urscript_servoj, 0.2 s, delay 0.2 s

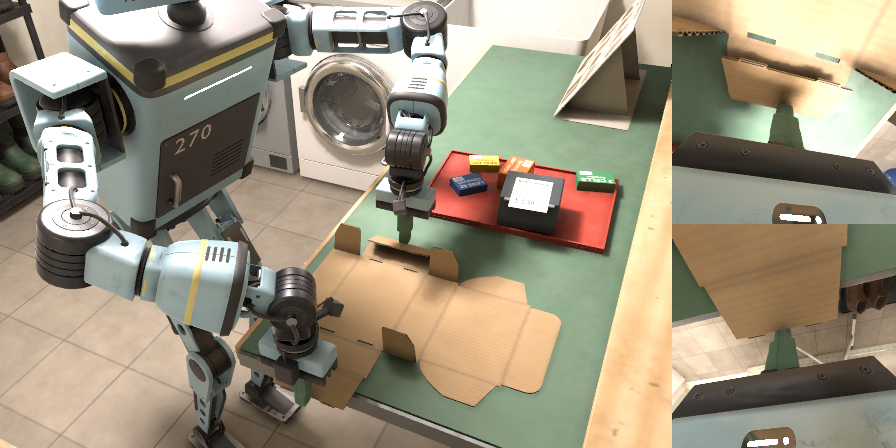R joints 109 38 -106 79 89 -72 -60, 571 -269 835, 0 -2 -100, 98 21 -1, 0. L joints 117 33 -116 102 89 -67 -8, 475 159 849, -1 1 -100, -97 -23 1, 0. Torso joints 438. Base. Camera 1069 -723 1662, -54 60 -59, 77 63 -5
servoj([1.8967, 0.6610, -1.8511, 1.3736, 1.5611, -1.2517, -1.0551]) # right
rq_move(255) # right
servoj([2.0483, 0.5740, -2.0225, 1.7879, 1.5510, -1.1650, -0.1379]) # left
rq_move(255) # left
set_torso([0.438])
set_base([0.000, 0.000, 0.0000])

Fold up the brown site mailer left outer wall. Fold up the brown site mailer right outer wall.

servoj([1.8951, 0.6631, -1.8475, 1.3724, 1.5672, -1.2500, -1.0622]) # right
servoj([2.0794, 0.5489, -1.9789, 1.7837, 1.5972, -1.2075, -0.1360]) # left
set_base([0.000, 0.000, 0.0001])
